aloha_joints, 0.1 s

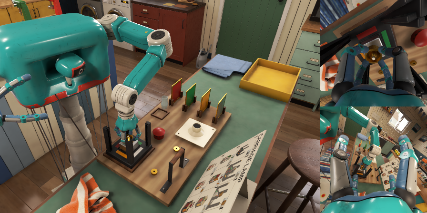R joints 35 44 5 103 128 -80 62, 416 -215 1273, -4 100 -7, 97 2 -26, 126, tips 0 -73 123, 72 0 123, 0 72 123, -72 0 123. L joints 89 28 -91 86 -84 75 -164, 445 59 973, -6 3 -100, -55 83 6, 34, tips 0 24 123, 24 0 123, 0 -24 123, -24 0 123. Torso joints 532. Camera 1014 -299 1628, -59 54 -60, 67 74 2
[1.549, 0.490, -1.580, 1.492, -1.462, 1.316, -2.855, 0.27, 0.000, 0.024, 0.123, 0.024, 0.000, 0.123, 0.000, -0.024, 0.123, -0.024, 0.000, 0.123, 0.610, 0.776, 0.087, 1.802, 2.237, -1.395, 1.086, 1.00, 0.000, -0.073, 0.123, 0.072, 0.000, 0.123, 0.000, 0.072, 0.123, -0.072, 0.000, 0.123, 0.532]

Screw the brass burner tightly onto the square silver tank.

[1.550, 0.493, -1.579, 1.493, -1.460, 1.317, -2.849, 0.26, 0.000, 0.025, 0.123, 0.025, 0.000, 0.123, 0.000, -0.025, 0.123, -0.025, 0.000, 0.123, 0.610, 0.776, 0.086, 1.802, 2.237, -1.395, 1.086, 1.00, 0.000, -0.073, 0.123, 0.072, 0.000, 0.123, 0.000, 0.072, 0.123, -0.072, 0.000, 0.123, 0.531]
